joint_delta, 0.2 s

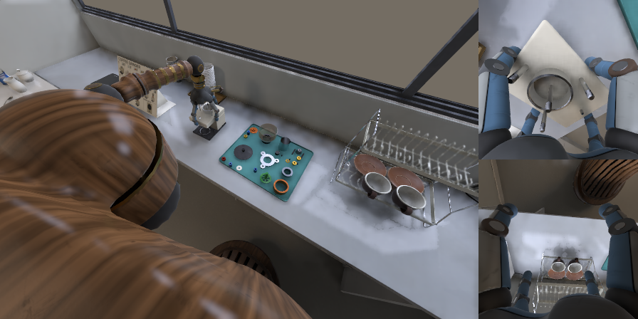R joints 103 97 -63 135 115 -104 -15, 366 -467 1303, 0 0 -100, 61 79 0, 195, tips 0 -110 179, 109 0 179, 0 109 179, -109 0 179. L joints 79 82 -94 84 83 -84 98, 628 670 1004, 1 0 -100, 5 -100 0, 129, tips 0 80 180, 102 2 181, -1 -68 179, -93 3 180. Torso joints 420. Base. Camera 97 46 1654, 47 33 -82, 57 -82 0

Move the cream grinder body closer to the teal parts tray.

R502498499501498500498500m500500500r500500500 L506501505509499502503485t500474498i447499503m501545486r553498496 T501 B500500500
